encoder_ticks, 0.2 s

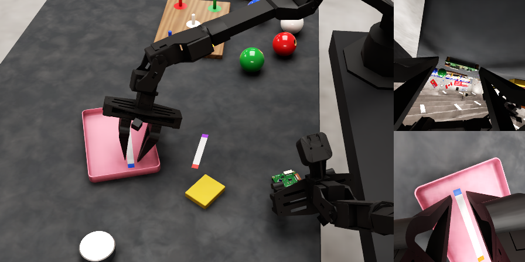R joints 27 57 46 16 56 99, 617 -130 24, 22 37 -90, 94 14 29, 24. L joints 66 40 97 -13 -12 13, 303 -91 15, 29 -77 -57, 93 37 -2, 66. Camera 436 580 779, 5 -72 -69, -100 -8 1
2359,2693,2574,2231,2682,3176,24,2795,2505,3149,1898,1907,2191,66

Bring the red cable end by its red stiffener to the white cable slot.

2360,2683,2567,2222,2703,3192,24,2795,2505,3149,1898,1907,2191,66
